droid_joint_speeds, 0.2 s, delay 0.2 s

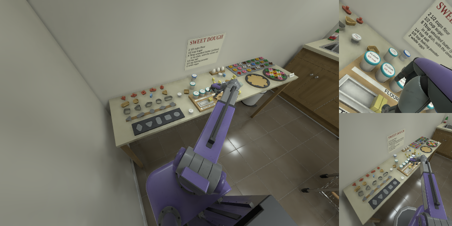R joints 59 88 127 39 -65 -64, 496 -516 128, 12 0 -99, 99 -8 12, 32, tips 15 12 122, 15 83 123, 7 36 86, -9 31 78, -18 32 69. Torso joints 700. Base. Camera 21 136 811, 53 -27 -80, -45 -89 0

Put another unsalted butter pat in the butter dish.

[0.00, 0.00, 0.000, 0.00, 0.00, 0.00, 0.65, 0.000, 0.000, 0.000, 0.000, 0.000, 0.000, 0.000, 0.000, 0.000, 0.000, 0.000, 0.000, 0.000, 0.000, 0.000, 0.000, -0.017, -0.062, 0.00]
